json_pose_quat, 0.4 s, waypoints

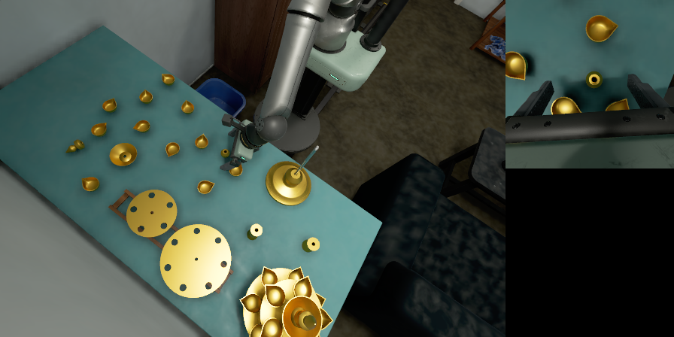R 644 -6 57, 16 -41 -90, -90 -43 4, 110. Camera 968 186 808, -39 -12 -91, -58 80 15
{"arm": {"position": [0.644, -0.006, 0.057], "rotation": [0.137, 0.827, -0.515, 0.181], "gripper": 0.110}}

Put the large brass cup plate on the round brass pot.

{"arm": {"position": [0.692, -0.014, 0.085], "rotation": [0.197, 0.926, -0.284, 0.152]}}
